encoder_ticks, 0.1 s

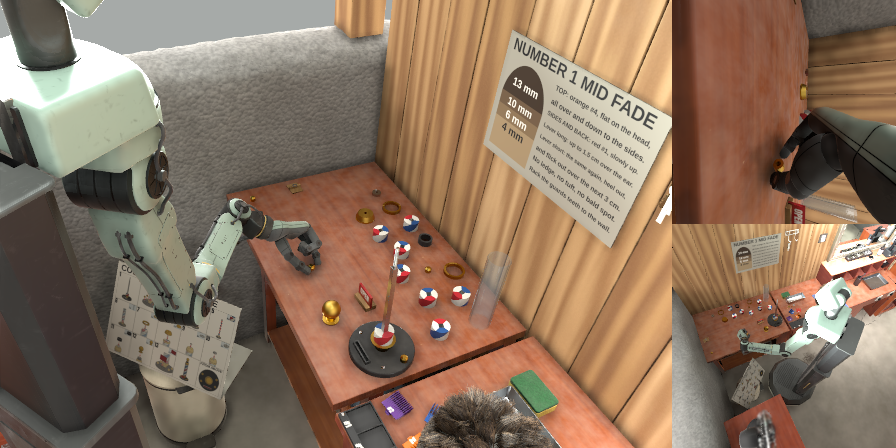R joints -22 11 77 -56 -74 21, 609 3 776, -7 -73 -68, 100 -10 0, 13, tips 19 33 149, 20 79 150, 8 51 88, -13 48 79. Torso joints 672. Base. Camera -323 -575 1836, 68 37 -64, 51 -86 5
1798,2172,2927,1406,1210,2283,13,19,33,149,20,79,150,8,51,88,-13,48,79,672,0,0,2048

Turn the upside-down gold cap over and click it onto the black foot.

1860,2134,3039,1562,1248,2236,13,19,33,149,20,79,150,8,51,89,-13,48,79,672,0,0,2048
